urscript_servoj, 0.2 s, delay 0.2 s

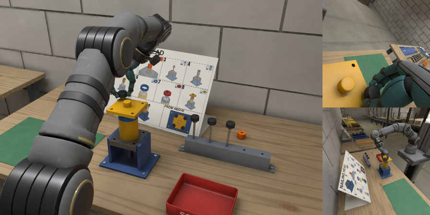R joints -7 48 -3 53 36 93 -114, 527 144 223, 0 0 -100, -44 90 0, 22, tips 12 22 104, 20 55 105, 5 57 105. Torso joints 568. Base. Camera -174 -268 605, 82 33 -47, 38 -92 0
servoj([-0.1287, 0.8364, -0.0523, 0.9335, 0.6340, 1.6245, -1.9831])
rq_move(187)
set_thumb([0.012, 0.022, 0.104])
set_index([0.020, 0.055, 0.105])
set_middle([0.005, 0.057, 0.105])
set_torso([0.568])
set_base([0.000, 0.000, 0.0000])

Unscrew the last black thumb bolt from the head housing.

servoj([-0.2440, 0.4087, -0.1643, 1.6139, 0.7777, 0.8647, -1.3711])
rq_move(167)
set_thumb([0.013, 0.018, 0.104])
set_index([0.020, 0.059, 0.105])
set_middle([0.005, 0.059, 0.105])
